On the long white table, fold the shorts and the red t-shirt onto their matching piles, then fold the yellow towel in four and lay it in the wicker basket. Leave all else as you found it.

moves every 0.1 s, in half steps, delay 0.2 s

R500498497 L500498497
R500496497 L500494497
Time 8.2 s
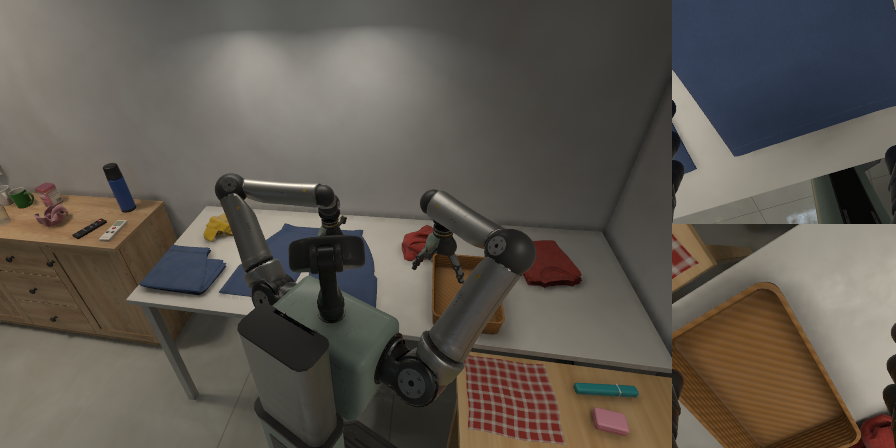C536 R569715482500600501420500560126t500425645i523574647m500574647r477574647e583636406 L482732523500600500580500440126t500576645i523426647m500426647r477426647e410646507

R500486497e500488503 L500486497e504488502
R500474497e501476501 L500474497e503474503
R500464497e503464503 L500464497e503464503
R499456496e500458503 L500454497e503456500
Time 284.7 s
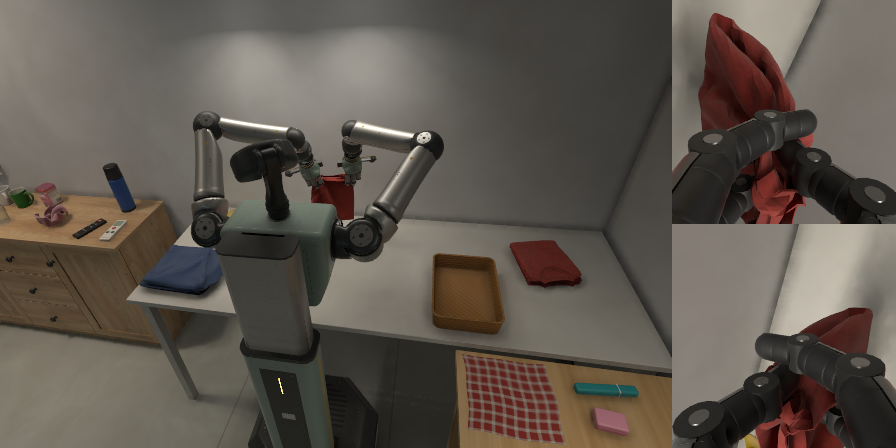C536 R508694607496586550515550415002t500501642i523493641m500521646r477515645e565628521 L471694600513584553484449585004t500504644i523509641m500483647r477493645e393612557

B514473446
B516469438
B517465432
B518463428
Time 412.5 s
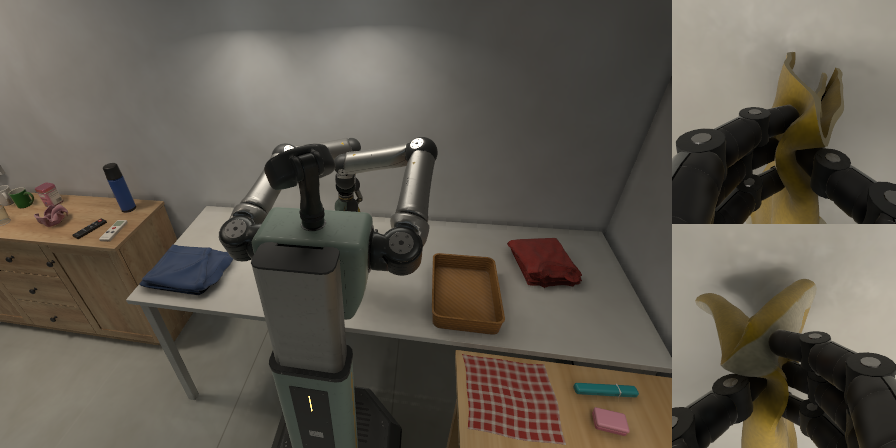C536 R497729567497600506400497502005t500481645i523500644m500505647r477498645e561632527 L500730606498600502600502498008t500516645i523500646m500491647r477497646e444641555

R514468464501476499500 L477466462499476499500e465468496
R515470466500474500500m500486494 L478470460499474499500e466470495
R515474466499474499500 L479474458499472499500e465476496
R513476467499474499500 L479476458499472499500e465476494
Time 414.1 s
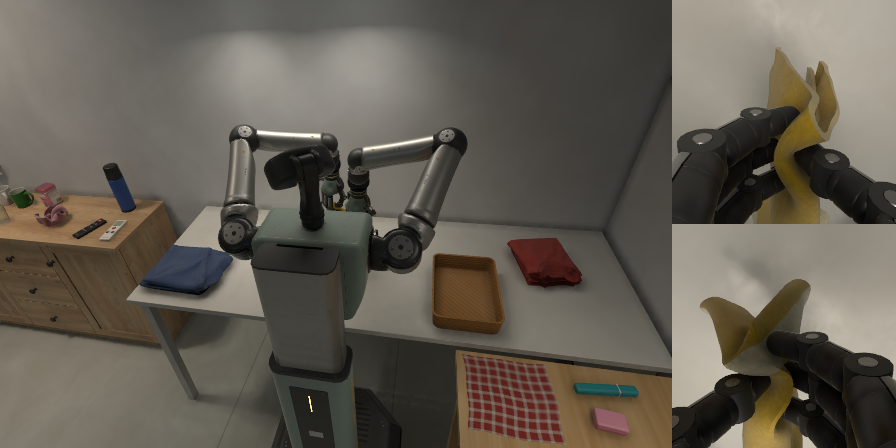C536 R508714544497600504420500440005t500483644i523499644m500506647r477498645e576621512 L485715576500600500580500559007t500515645i523501645m500491647r477498646e416624550

hold
hold
L499498499
hold
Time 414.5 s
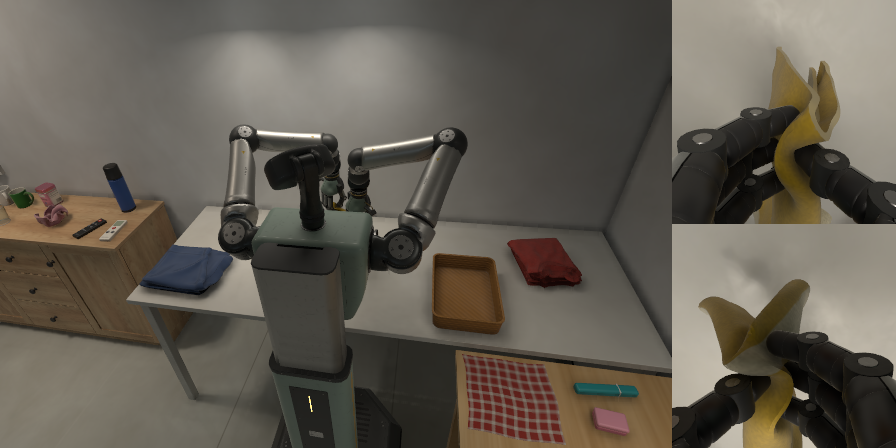C536 R508714544497600504420500441005t500483644i523499644m500506647r477498645e575621512 L485715576500600500581500559007t500515645i523501645m500491647r477498646e416624550

hold
hold
hold
hold
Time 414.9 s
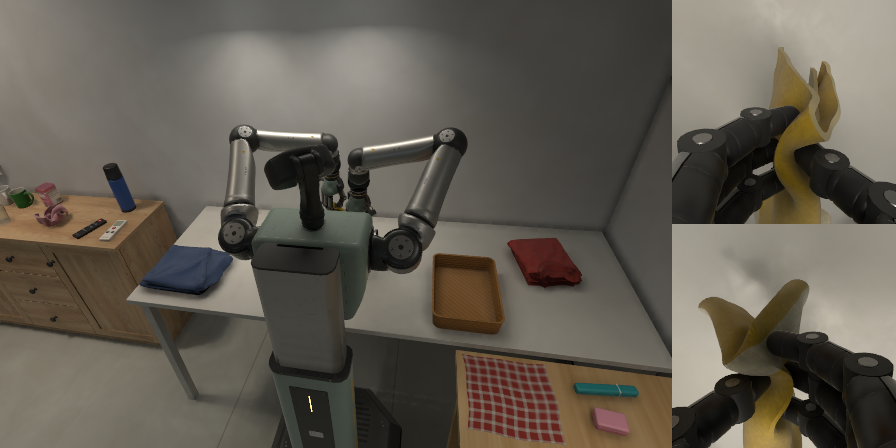C536 R508714544497600504420500441005t500483644i523499644m500506647r477498645e575621512 L485715576500600500581500559007t500515645i523501645m500491647r477498646e416624550

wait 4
B500500498
B501499491
B503497480
B504495469
B505494459
B506493450
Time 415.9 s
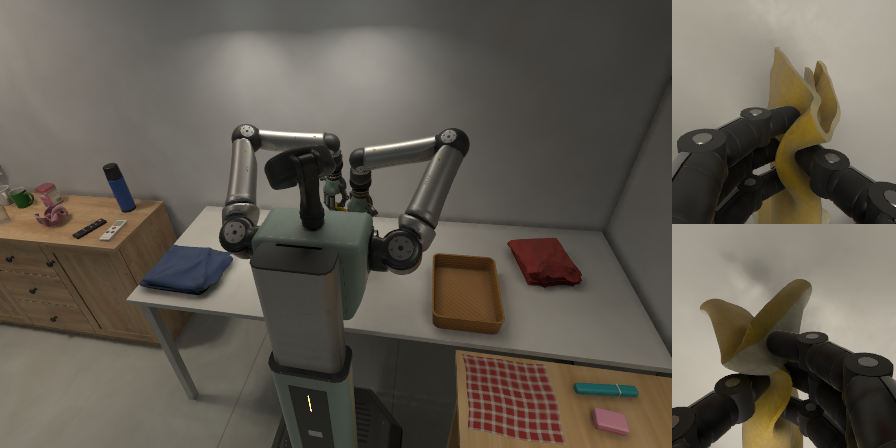C536 R512714543497600505417500444005t500483644i523499644m500506647r477498645e580621507 L491715576500600500583500556007t500515645i523501645m500491647r477498646e423624554

B507492441
B507491434
B508490429
B509489425
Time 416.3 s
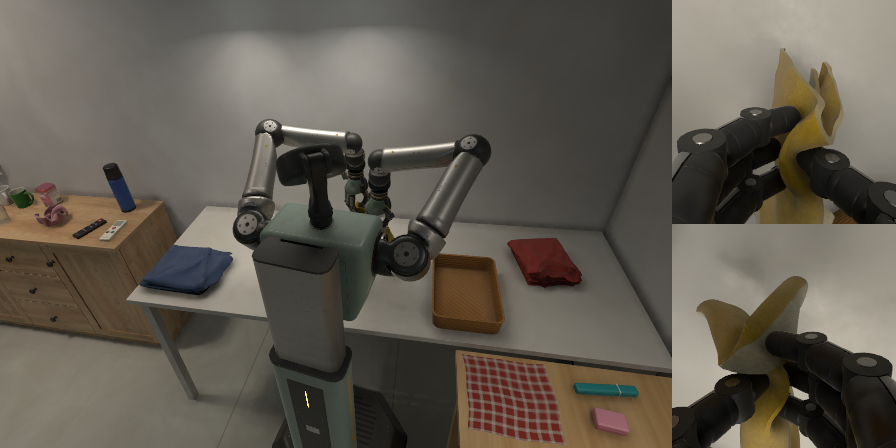C536 R531714538498600505409500458005t500483644i523498644m500506647r477498645e593621489 L515715573500600500591500542007t500515645i523501645m500491647r477498646e447624563

B509489423
B509489421
Rm500485493 B508489422
B508489426
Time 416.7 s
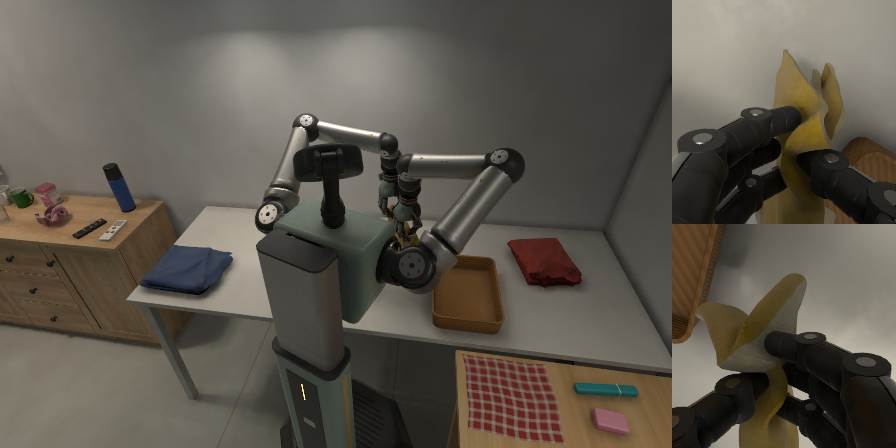C536 R556714525499600505402500480004t500483644i523498644m500506647r477497645e605621463 L548715562500600500598500520007t500515644i523501645m500490647r477498646e480624569

B508490430
B508491434
B507492442
B506493451
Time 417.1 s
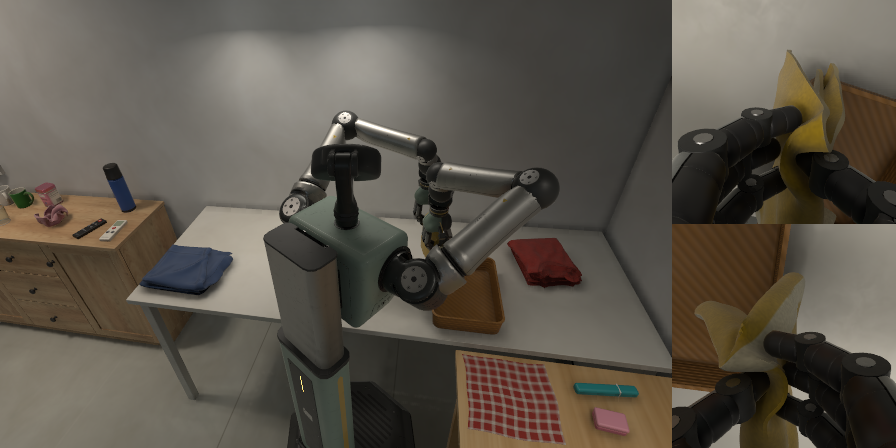C536 R576714506500600506400500502004t500483644i523498644m500506647r477497645e610621436 L577715545500600500600500498007t500514644i523501645m500490647r477498646e511624567

B504494460
B503496469
B502497481
B501499492
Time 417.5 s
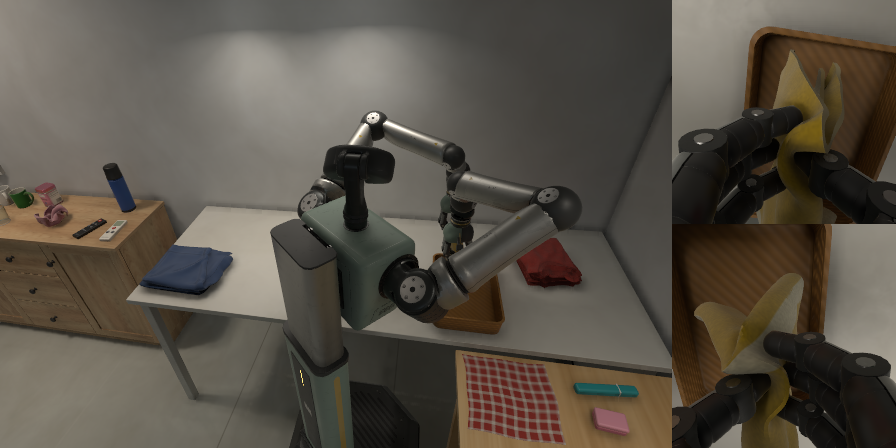C536 R586714493501600505401500516004t500484644i523497644m500506647r477497645e610621420 L593715531500600500599500484007t500514644i523502645m500490647r477498646e528624562

hold
hold
hold
hold
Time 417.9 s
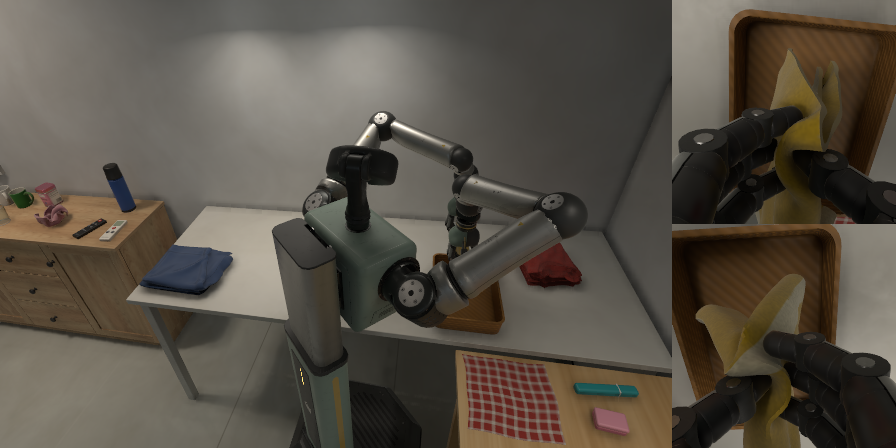C536 R588714490501600505402500518004t500484644i523497644m500506647r477497645e610621419 L595715528500600500598500481007t500514644i523502645m500490647r477498646e530624562

hold
R499498499500500500500
hold
hold
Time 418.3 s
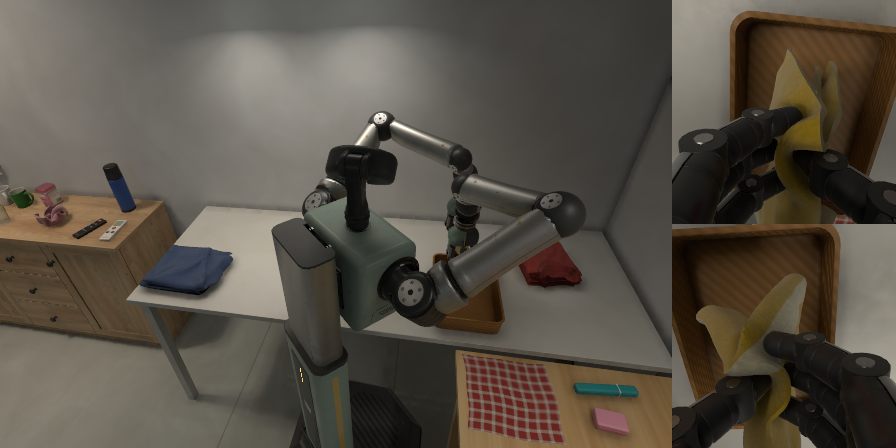C536 R588714491501600505402500518004t500484644i523497644m500506647r477497645e610621419 L595715528500600500598500481007t500514644i523502645m500490647r477498646e530624562

Rr500491496
hold
hold
hold
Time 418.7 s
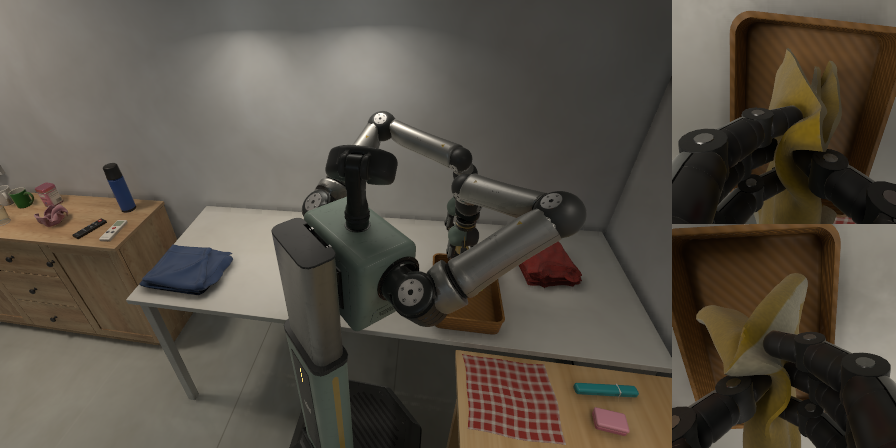C536 R588714491501600505402500518004t500484644i523497644m500506647r477497645e610621419 L595715528500600500598500481007t500514644i523502645m500490647r477498646e530624562

hold
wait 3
R500500497 L499498499
R509500495499502493500 L509498495500500494500
R520500490498502489500 L522500491498500489500
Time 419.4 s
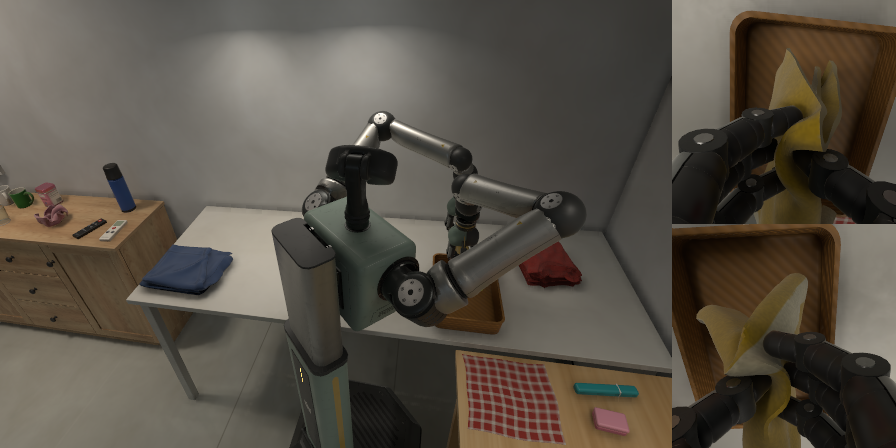C536 R588714491501600505402500518004t500484644i523497644m500506647r477497645e610622419 L595715528500600500598500481007t500514644i523502645m500490647r477498646e530624562

R533502486497500481500 L533502489496500480500
R542506484494500476500e479476513 L542504487494500476500
R543508486495502473500e469466522 L543506486495500473500
R540508488495502473500e473472527 L540508488495500473500
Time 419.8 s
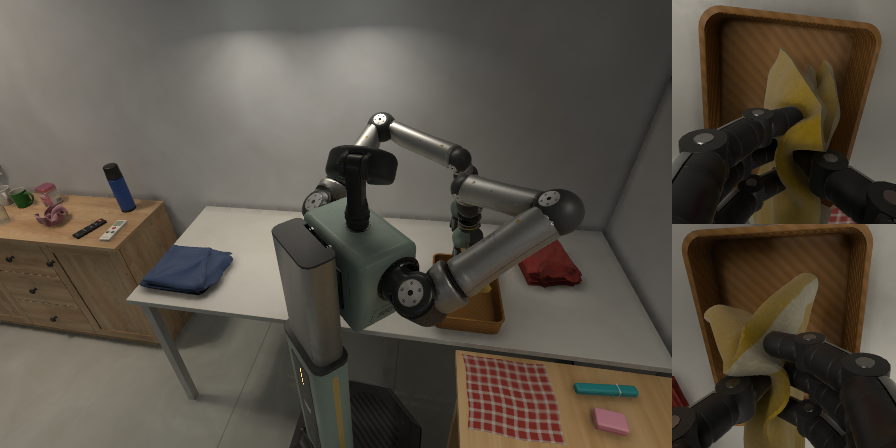C536 R595715488514599503402513518004t500484644i523497643m500505647r477496645e607618420 L603716526513599497597487481007t500514644i523502645m500490647r477498646e530626564

R536510489495502473500e479484534 L536510489495500473500
R533514489495502473500e475482541 L533514492495500473500
R530516492496502474500e467478545 L530514495495500473500
R523516493496500477500t500521490e473486545 L523516496494498476500
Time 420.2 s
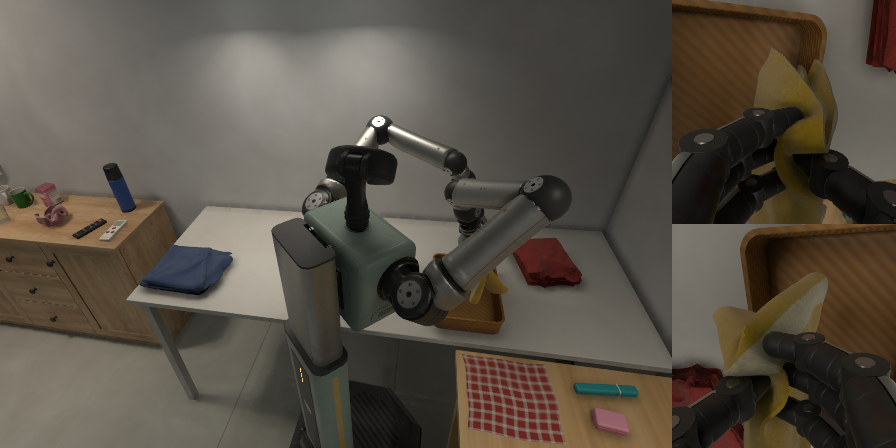C536 R604717486533594499407532518004t500483644i523497643m500505647r477496645e602613427 L612719524532595494593468482006t500514644i523502644m500490646r477499646e529631569

R516514494496500480500e482498540 L516514497496498480500
R512510495497500484500 L511510498498500486500
R506506495 L506504498
L501500499499500496500
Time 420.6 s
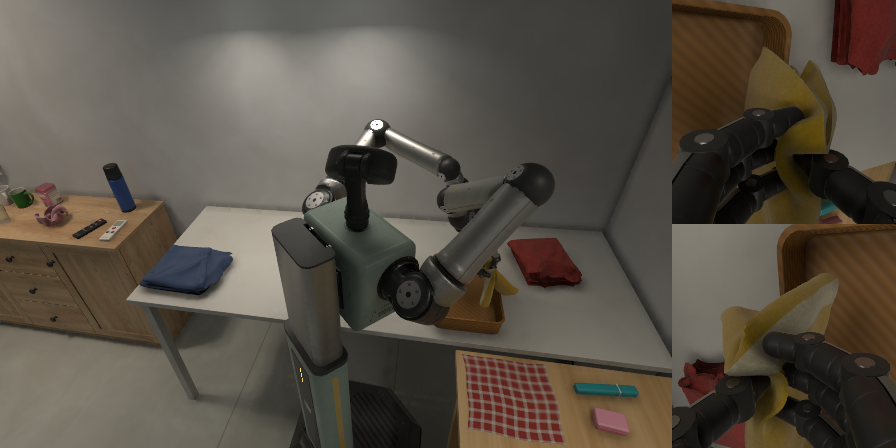C536 R609721485546589496413546517004t500483644i523497643m500505647r477496645e597612434 L617722523545589491588454484006t500514644i523503644m500491646r477499646e527635573

hold
hold
L497498500
hold
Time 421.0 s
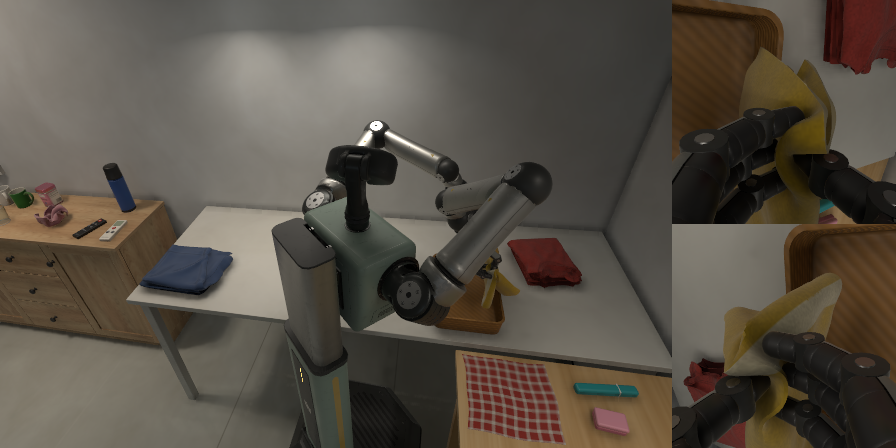C536 R610721485547588496413547517004t500483644i523497643m500505647r477496645e597612435 L617722523546588490587453484006t500514644i523503644m500491646r477499646e527636573

hold
hold
hold
hold
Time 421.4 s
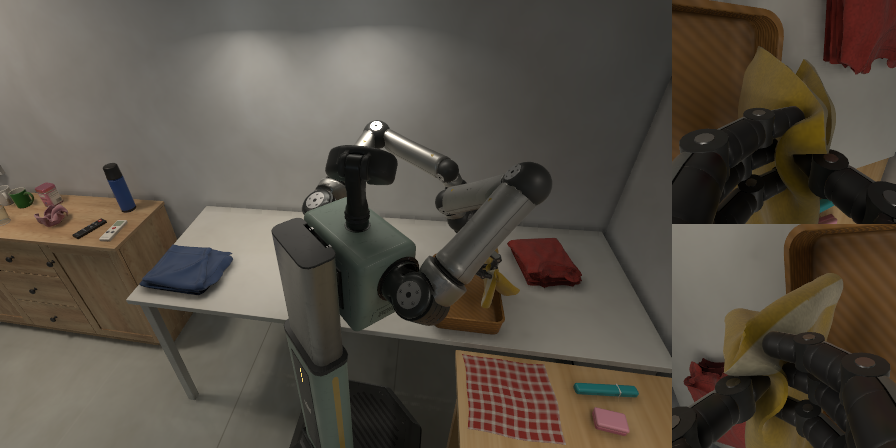C536 R610721485547588496413547517004t500483644i523497643m500505647r477496645e597612435 L617722523546588490587453484006t500514644i523503644m500491646r477499646e527636573

hold
R504496496 L506494498
R516492494 L516492497
R527490492 L526490493
R533488489 L533488492
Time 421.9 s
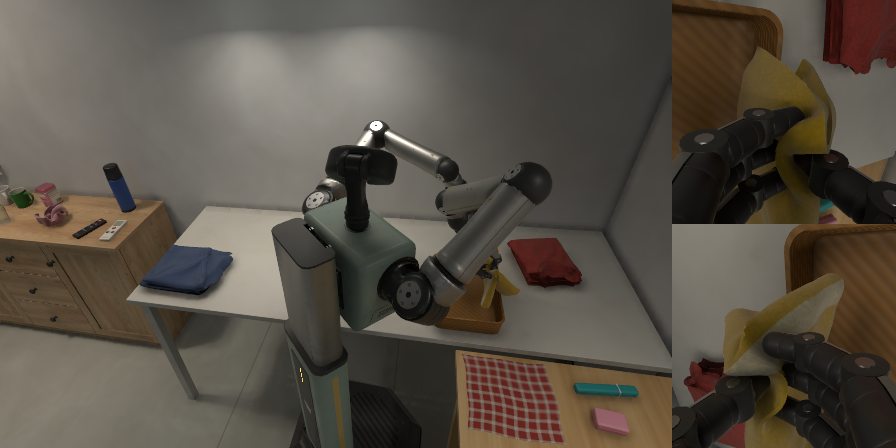C536 R611720485547588496413547517004t500483644i523497643m500505647r477496645e598612433 L618721523546588490587453484006t500514644i523503644m500491646r477499646e528636572

R536490489 L537488491
R536492489 L537492491
R535496491 L536494492
R537498491 L537496494
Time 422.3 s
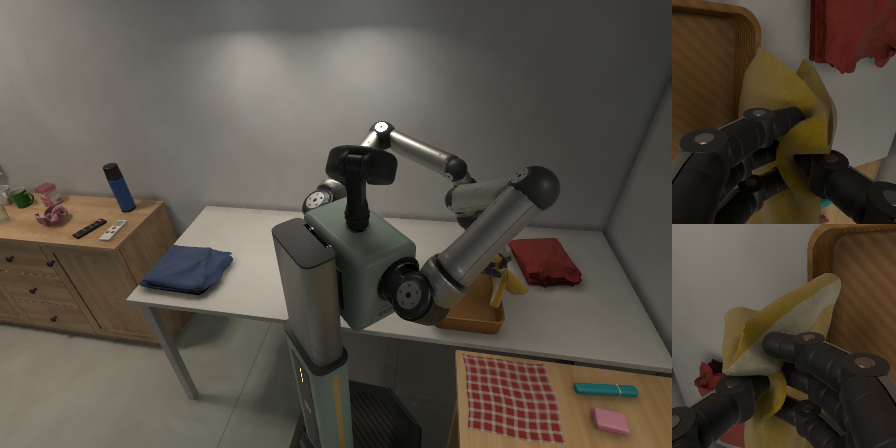C536 R618719483546588496413546517004t500483644i523497643m500505647r477496645e600612428 L626720521546588490587453484006t500514644i523503644m500491646r477499646e533636568

R542502490 L540500491
R542506490 L540506491
R536512489 L536510492
R523514493e510510502 L526514496
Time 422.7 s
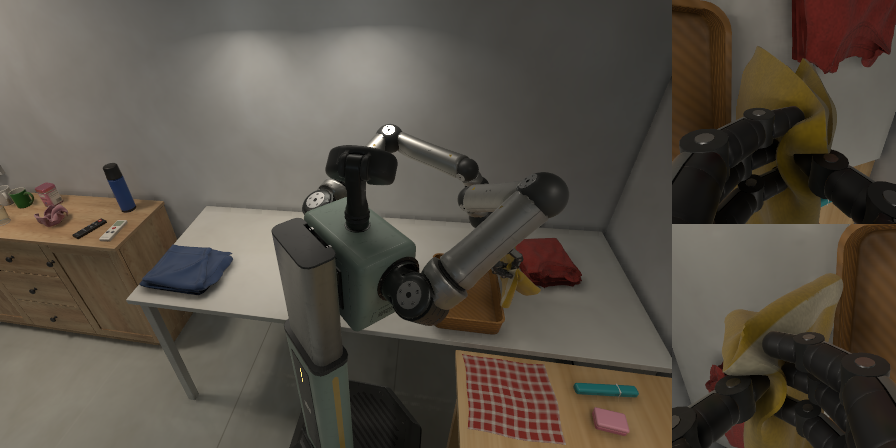C536 R627719481546588496413546517004t500483644i523497643m500505647r477496645e603614424 L635720519546588490587453484006t500514644i523503644m500491646r477499646e539638562

R503522497e506510513 L503520500501500499500
R484526503 L483526505
R471528504 L471528507
R469526504 L468526507
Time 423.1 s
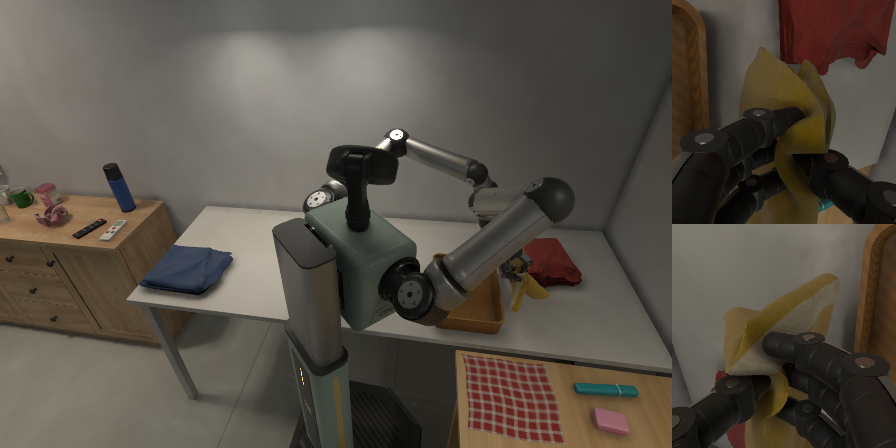C536 R631723481546588496413546517004t500483644i523497643m500505647r477496645e605616425 L639724518546588491587453483006t500514644i523503644m500491646r477499646e542640561

R467522505 L467522508
R464518505 L464518508e483502520
R461518505 L461516508
R460518506 L461516508
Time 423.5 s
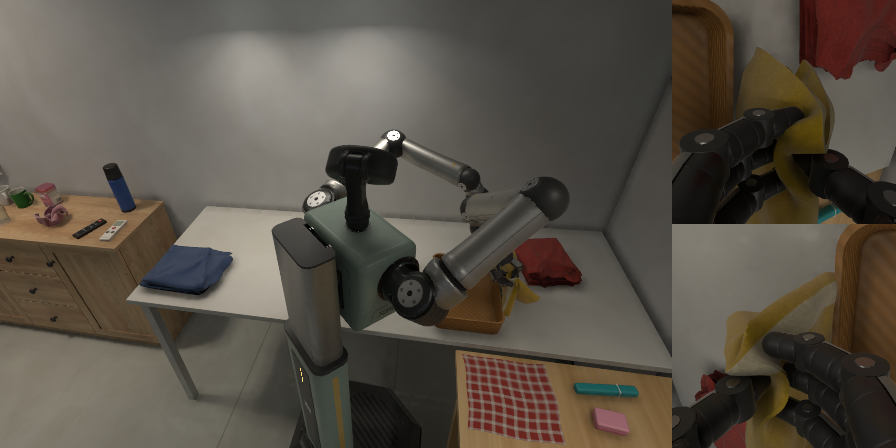C536 R625729482547588496413547517004t500483644i523497643m500505647r477496645e605618431 L632730520546588491587453483006t500514644i523503644m500491646r477499646e539642566

R463518506 L463518509
R464518505 L463520509500500503500
R466520504501502501500 L464522508
R466522504501502504500 L466522506500500503500
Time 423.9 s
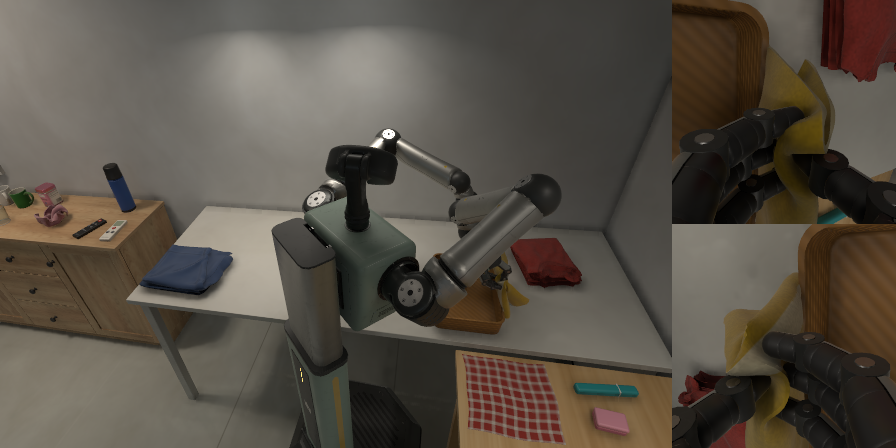C536 R617733484547588496413547517004t500483644i523497643m500505647r477496645e604620437 L625734521546588491587453483006t500514644i523503644m500491646r477499646e535643570

R469524504 L467522505501500504500
R469524504501500504500 L468522507
R469524504e497512524 L468524507501498504500
R466524504501500504500 L467524505501498504500
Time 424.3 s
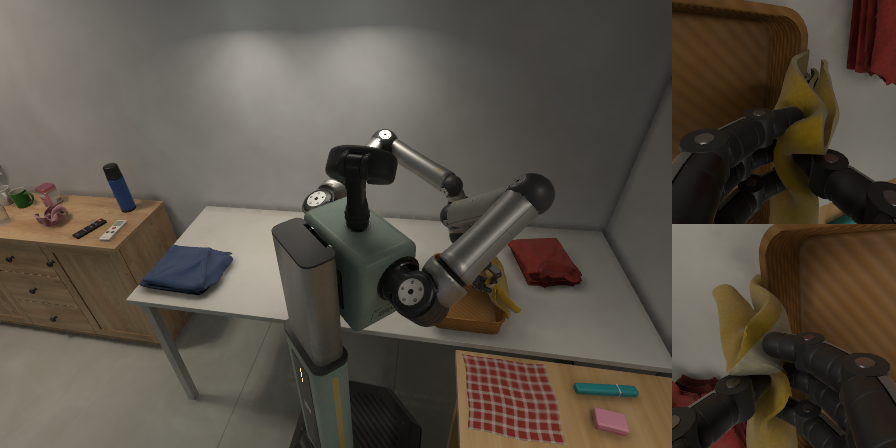C536 R610738485545589496412545518004t500483644i523497643m500505647r477496645e604623442 L618739522544590491588456483006t500514644i523503644m500491646r477499646e532645573

R466526504501500507500 L468524507501500507500
R470524502502500509500 L470524505502500509500
R473526503502500511500 L471526504502500511500
R470526502502500514500 L471526504503500513500
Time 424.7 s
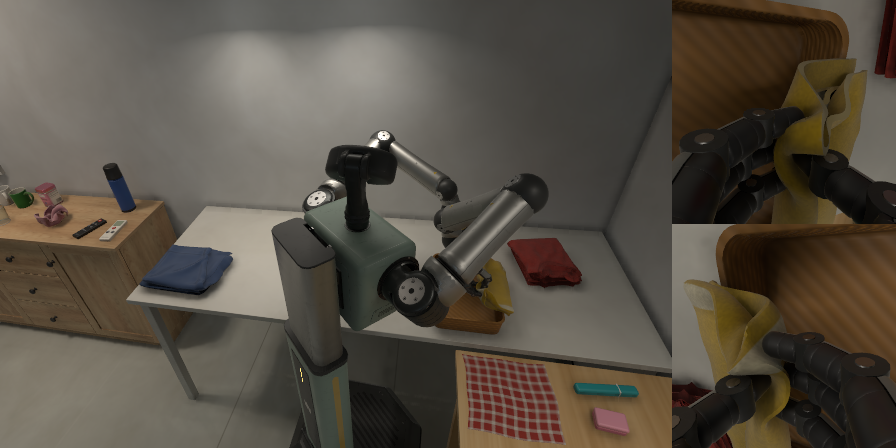C536 R604743486541591497410541518004t500483644i523497643m500505647r477496645e604626446 L611744524540591492590459483006t500514644i523503644m500491646r477499646e532646574

R470526502503500513500 L471526507503500513500
R471526504503500513500 L470524505502500514500
R471526504503500516500 L470526505503500516500e513500488
R472526501503500519500m500485493 L471526504505500517500
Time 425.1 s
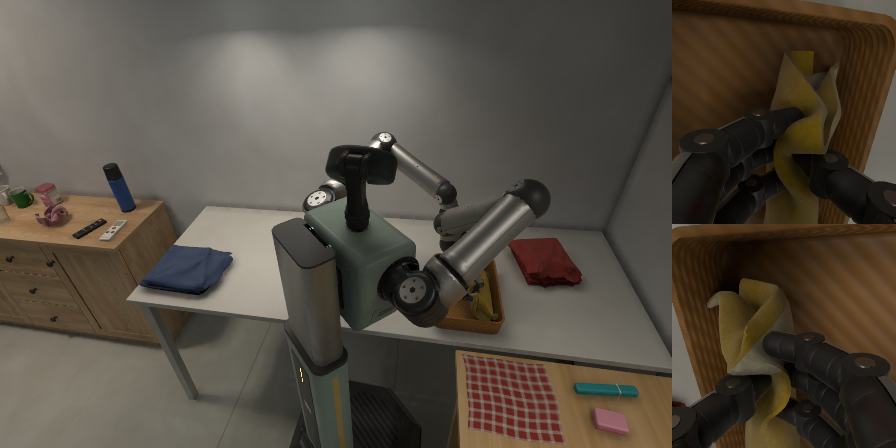C536 R598749487532595499407532518004t500484644i523497643m500505647r477496645e607631446 L605750525531595494593468482006t500514644i523503644m500490647r477498646e533648574

R472526501503500519500 L473524503503500519500
R473526503503500519500i500495497 L471526504503500519500
R473526503505502517500 L473526505505500517500
R476524503503502516500 L477522504503500516500
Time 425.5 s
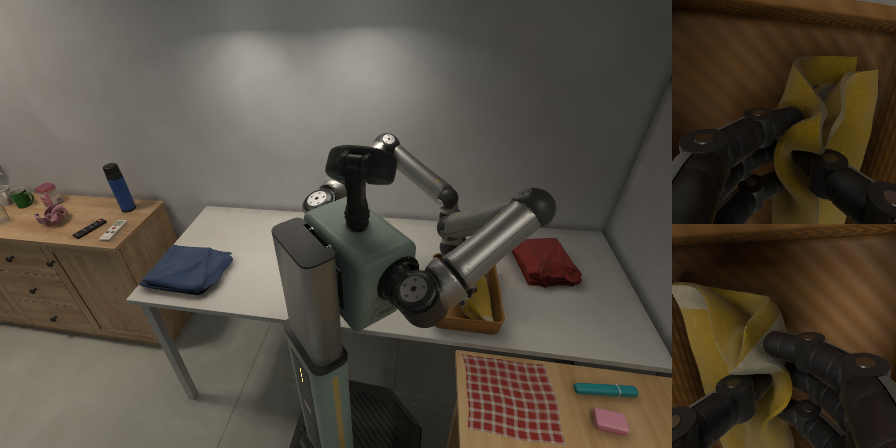C536 R592755489520598501404519518004t500484644i523497644m500506647r477496645e611637444 L599756526519598496596481481006t500514644i523503644m500490647r477498646e536649571

R482520500502500514500e512518489 L483518502503498513500
R486514499502500511500 L487512503502498509500
L491506502501500504500
hold
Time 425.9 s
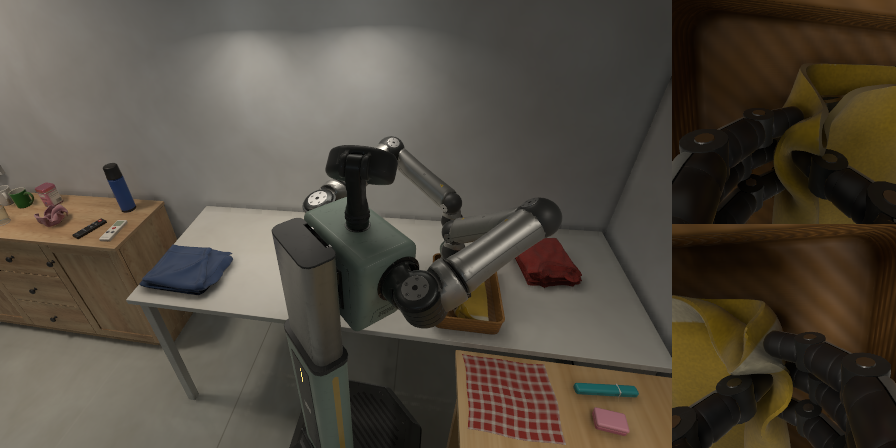C536 R587760489509599503402509519004t500484644i523498644m500506648r477496645e614641442 L595761527508600498598491482006t500514644i523502644m500490647r477498646e539650569

hold
hold
R494506500500500503500 L496502501500500503500
R492510499501500504500 L493508501501500504500
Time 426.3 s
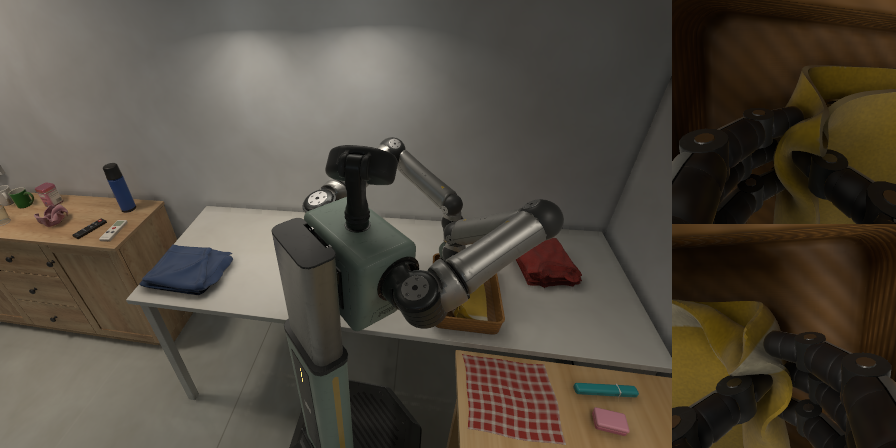C536 R587761490508600504402507519004t500484644i523498644m500506648r477496645e614641441 L594762527507600499598493481006t500514644i523502644m500490647r477498646e540651569

R489510499501500504500 L490510501501500504500
R489510499501500504500 L490508501501500504500
L493504501
hold
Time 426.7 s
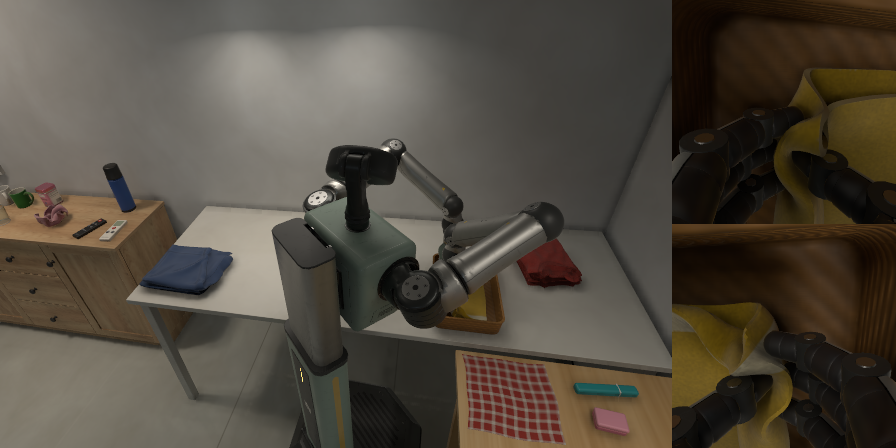C536 R585763490505600505402504519004t500484644i523498644m500506648r477496645e615643441 L593764527504600499598496481006t500514644i523502644m500490647r477498646e541652568

R497500497
hold
Lt500480490i500507496m500514494
Rt500513494i500503500m500493496r500501498 L500498500t500487494i500499499m500507496r500502497
Rt500499499i500515502m500508498r500512500 Lt500502499i500486501m500494499r500487500
R500500497t500489501i500520502m500516499r500526502 Lt500513501i500480501m500486499r500481500
Rt500487502i500524502m500515499r500522501 Lt500515502i500475502m500486500r500484501
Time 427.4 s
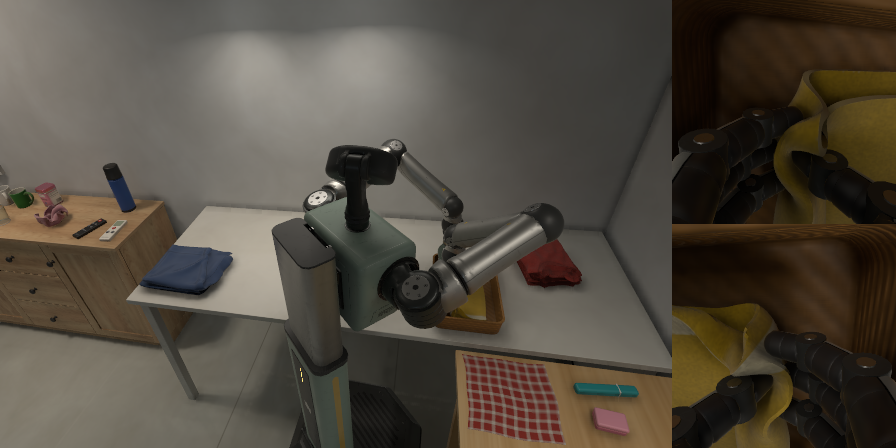C536 R585763490505600505402504519005t500485643i523500644m500508648r477499645e615644441 L592764528504600499598496481008t500513644i523500645m500488647r477496646e541652568

R499498499t500487502i500519501m500514500r500519501 Lt500515501i500481501m500489500r500484500
Rt500494501i500510501m500508500r500510500 Lt500507500i500490501m500495500r500492500
Rt500498500i500503500m500503500r500505500 Lt500502500m500499500
Rr500501500
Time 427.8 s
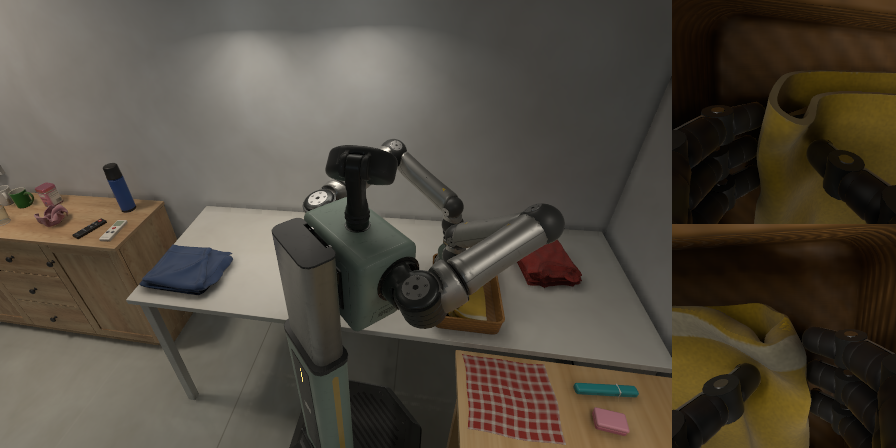C536 R585763490505600505402504519033t500473645i523525646m500524646r477524647e615644441 L593764528504600499598496481036t500527645i523476646m500474647r477476646e541652568

R500498500500500503500 L500498497501500501500
R501498499501500504500 L503498497501500504500
R503500497501500504500 L506498498501500504500
R506500498501500504500 L503500497501500504500
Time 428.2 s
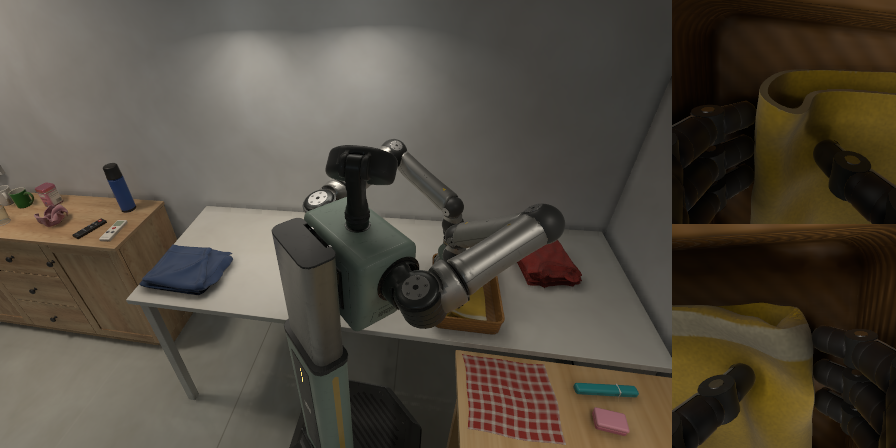C536 R585763490503600505402502519036t500472645i523526646m500526646r477526646e616644440 L593764528503600500598497481037t500528645i523474647m500474647r477474646e542652567

R504498499501500504500 L503498497501500504500
R501496499501500504500 L504496499501500504500
R501494499501500504500 L503494497501500504500
R501494499501500504500 L501494499501500504500
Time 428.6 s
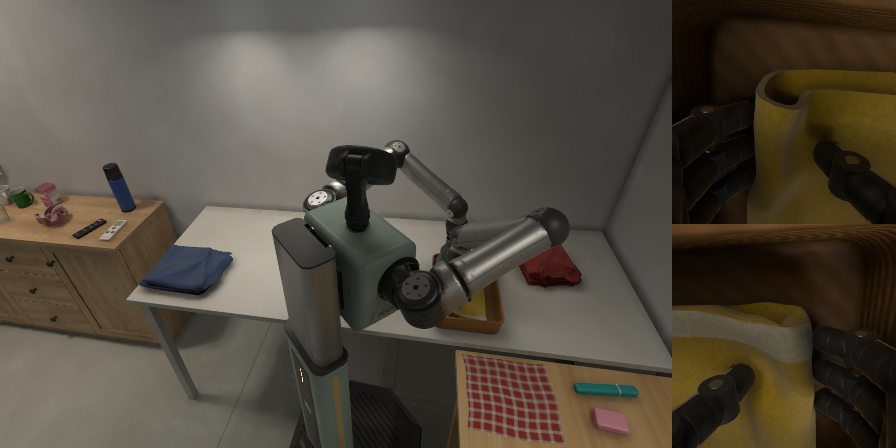C536 R586763489500600505402499519036t500472645i523526646m500526646r477526646e617644437 L594764527499600500598501481037t500528645i523474647m500474647r477474646e544652564

R501492499502500506500 L499492499500500506500
R500488500502500509500 L499488499501500507500
R499484499502500511500 L499484499504500510500
R497482500502500511500 L497482500503500513500
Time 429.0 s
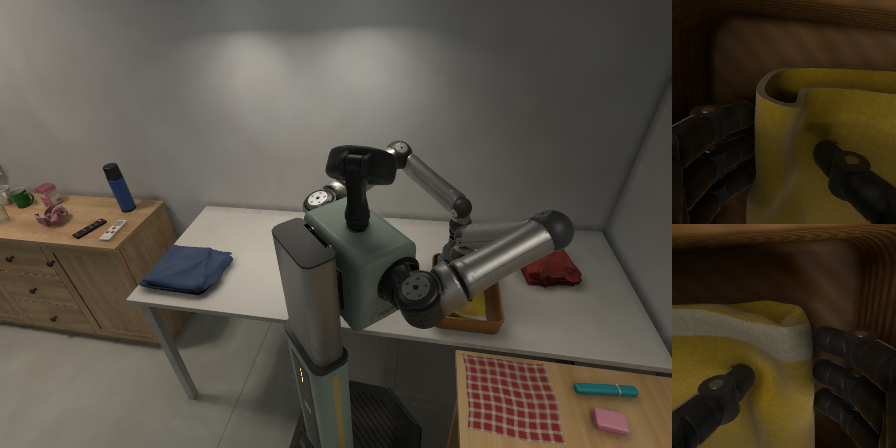C536 R587762489496600507402494519036t500472645i523526646m500526646r477526646e619644432 L594763527495600501598505481037t500528645i523474647m500474647r477474646e545651562

R496480498503500513500 L496480501502500514500
R493478501502498514500 L493480501502500514500
R491480502502498514500 L492480499503500513500
R491480502503500513500 L492480499503500513500
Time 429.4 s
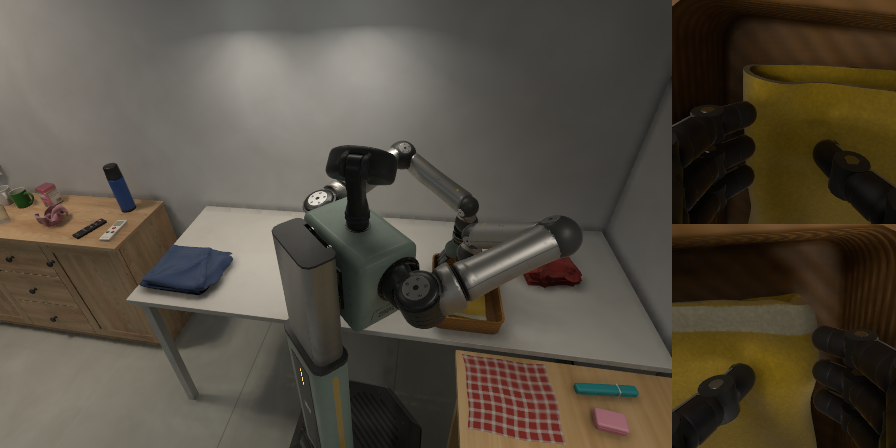C536 R586758489486599509403485518036t500472645i523526646m500526646r477526646e620644426 L594759527485599503597515482037t500528645i523474647m500474647r477474646e548649557

R490484501502500511500 L490482501502500511500
R492488499502500509500 L490488501502500509500
R493492501 L493492501
L496496498500500503500
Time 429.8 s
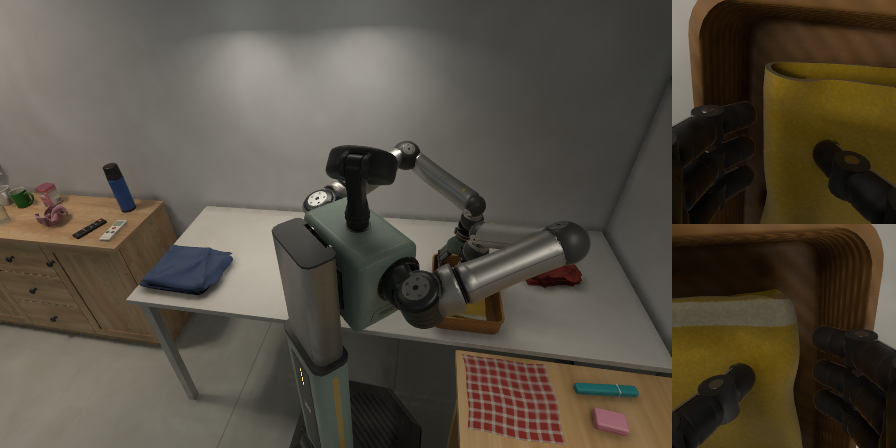C536 R584754490477597510405475517036t500472645i523526646m500526646r477526646e621644422 L592755528476597505595524482037t500528645i523474647m500474647r477474646e550648553

hold
hold
hold
hold
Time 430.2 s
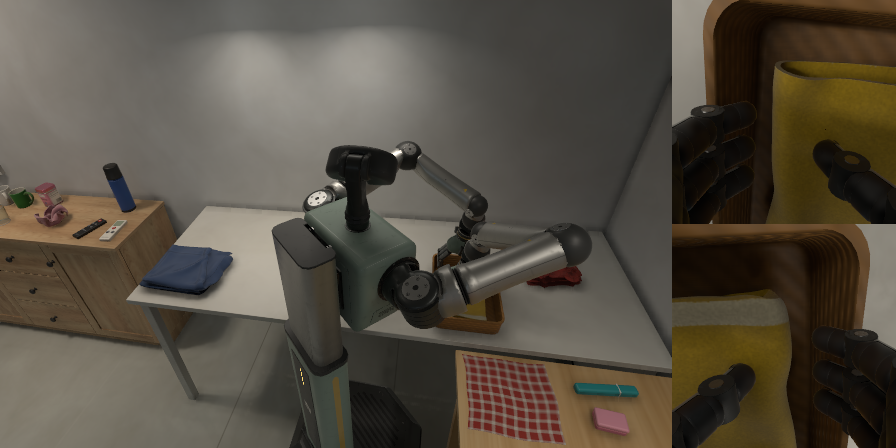C536 R584754490476596511405474517036t500472645i523526646m500526646r477526646e621644421 L592755528474597505595526482037t500528645i523474647m500474647r477474646e551648552

R497482500497500497500t500496500i500504500m500504500r500504500 L500482500499500496500t500504500i500496500m500496500r500496500
R499460499498500494500t500493500i500507500m500507500r500507500e489466502 L500462500499500493500t500507500i500493500m500493500r500493500
R499440499498500489500t500490500i500510500m500510500r500510500e482448497 L500440500498500489500t500510500i500490500m500490500r500490500
R499428499498500486500t500489500i500511500m500511500r500511500e476444497 L497426500498500486500t500511500i500489500m500489500r500489500
R500428500497500487500t500488500i500511500m500512500r500512500e476448497 L497426500498498486500t500512500i500488500m500488500r500489500
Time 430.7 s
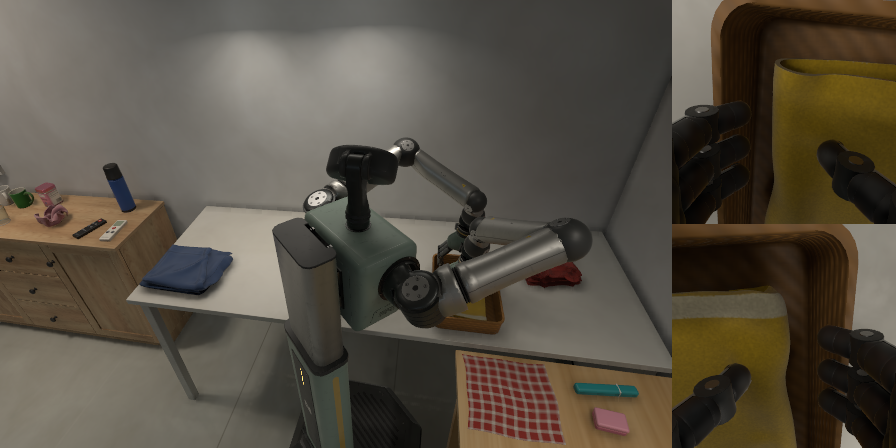C536 R584746490480598510404479517047t500467645i523532646m500532647r477532647e619638421 L592748528479598504596521482048t500533645i523468647m500468647r477468646e547643555

R503436500498500489500t500487500i500512500m500512500r500512500e476456497 L496436501498494489500t500513500i500488500m500488500r500488500
R507444496496500490500t500487500i500511500m500511500r500511500e479460492 L493442507499490490500t500513500i500489500m500489500r500489500
R512446492498500491500t500491500i500508500m500508500e482466486 L489444512501486492500t500509500r500492500e464458511
R515448490499500493500e484468479 L483446517502484493500e461450508
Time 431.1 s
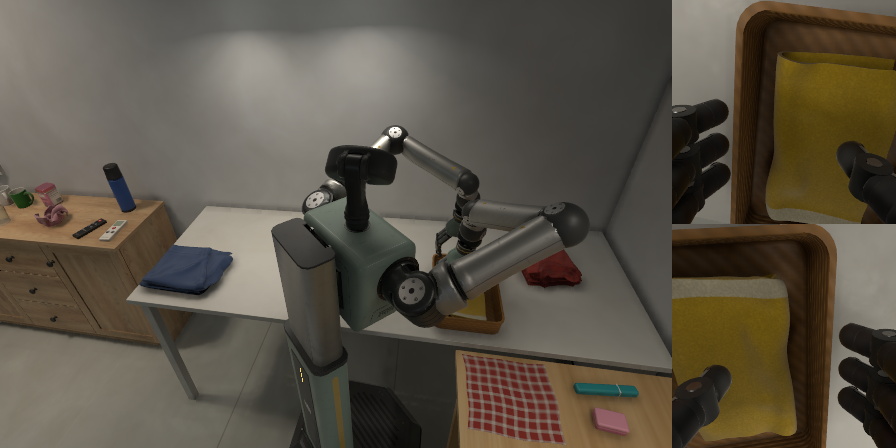C536 R586732489489599508402488518075t500453645i523546647m500546647r477546647e613627419 L592733528489599503598511486076t500547645i523454647m500454647r477454647e539634561

R519450483498500494500r500502500e483470475 L476448524500484494500e455460516
R524452482498498494500 L470450532499484493500
R528452480499498493500 L466452540502484493500
R530454476499498493500 L462454547502484493500
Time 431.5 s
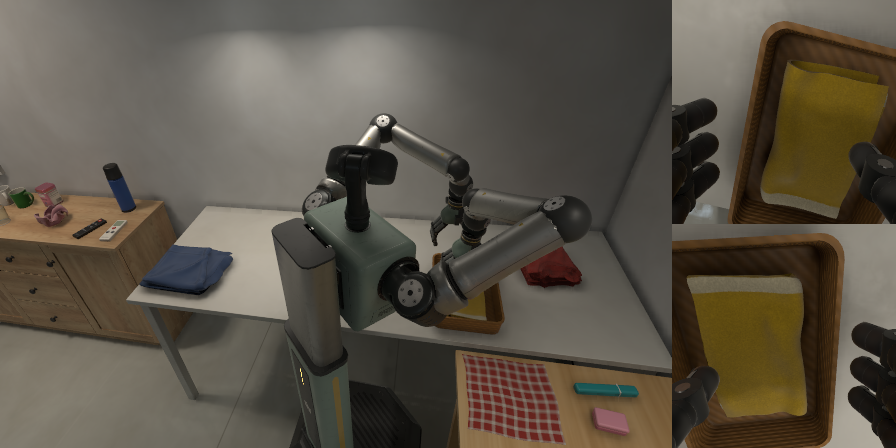C536 R590721486494600507402493517084t500448645i523550647m500550647r477550647e610620413 L588722534494600502600506498084t500552645i523450647m500450647r477450647e528625565

R533458471499500493500 L456456550502484493500
R536460468499500493500 L451458556502484493500e423478531
R539464466498500491500 L448462562502486493500e418472522
R545468463498498491500 L443466566499484493500e413484526
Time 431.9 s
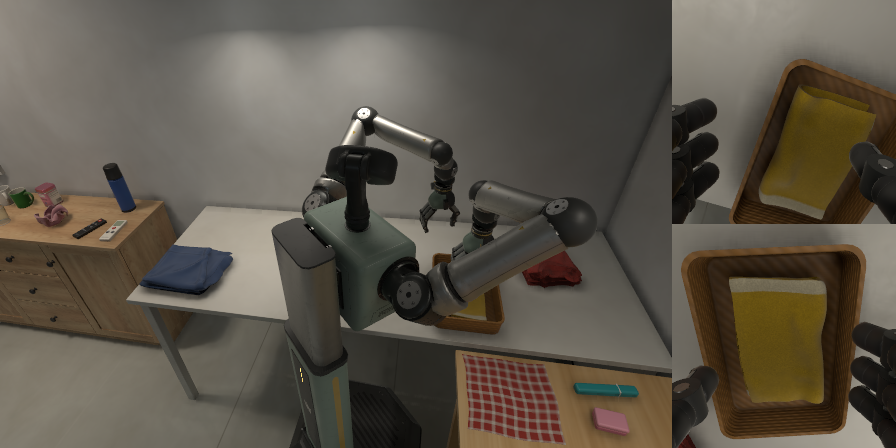C536 R598712480499600506401498517084t500448645i523550647m500550647r477550647e607617404 L579712545500600503599500510084t500552645i523450647m500450647r477450647e512621573

R546472462498498494500 L439472570500484494500
R546478462498500494500 L437478571502486493500
R545484463499500493500e490496471 L442482567502486493500
R536488468499500493500 L451486556502488496500
